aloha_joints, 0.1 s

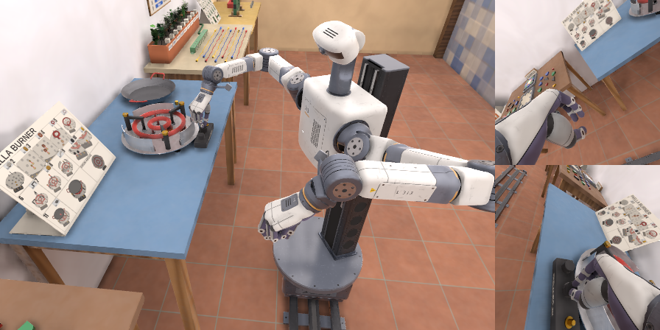R joints 61 90 -58 115 100 -56 -15, 463 -377 75, 0 0 -100, 80 60 0, 0, tips 15 37 124, 16 56 126, 6 44 74, -10 40 66, -21 39 59. L joints 32 114 -17 116 117 -58 -2, 420 410 223, 0 -1 -100, -94 33 -1, 16, tips 15 -31 124, 24 -62 125, 6 -62 125, -10 -40 66, -21 -39 59. Torso joints 557. Base. Camera 632 846 819, -23 -74 -63, -95 30 -1
[0.551, 1.985, -0.295, 2.028, 2.046, -1.015, -0.042, 0.17, 0.015, -0.031, 0.124, 0.024, -0.062, 0.125, 0.006, -0.062, 0.125, -0.010, -0.040, 0.066, -0.021, -0.039, 0.059, 1.062, 1.572, -1.020, 1.999, 1.744, -0.983, -0.265, 0.00, 0.015, 0.037, 0.124, 0.016, 0.056, 0.126, 0.006, 0.044, 0.074, -0.010, 0.040, 0.066, -0.021, 0.039, 0.059, 0.557, 0.000, 0.000, 0.000]

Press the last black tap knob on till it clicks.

[0.547, 1.984, -0.291, 2.028, 2.045, -1.015, -0.040, 0.17, 0.015, -0.031, 0.124, 0.025, -0.062, 0.125, 0.006, -0.062, 0.125, -0.010, -0.040, 0.066, -0.021, -0.040, 0.060, 1.053, 1.573, -1.028, 1.998, 1.739, -0.967, -0.270, 0.00, 0.015, 0.037, 0.124, 0.016, 0.056, 0.126, 0.006, 0.044, 0.074, -0.010, 0.040, 0.066, -0.021, 0.039, 0.059, 0.557, 0.000, 0.000, 0.000]
